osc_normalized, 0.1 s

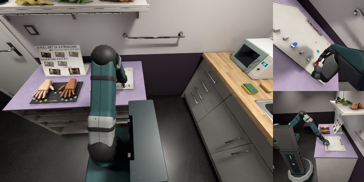R 6 -563 46, -6 0 -100, -4 -100 0, 9, tips 18 29 106, 18 62 108, 7 43 69. Base. Head -94 52. Camera -65 97 781, -4 -62 -78, -100 7 0

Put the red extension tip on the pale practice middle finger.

[0.098, 0.131, 0.049, -0.002, -0.033, -0.006, 0.86, 0.000, 0.000, 0.000, 0.000, 0.000, 0.000, 0.000, 0.000, 0.000, 0.000, 0.000, 0.000, 0.000, 0.000]
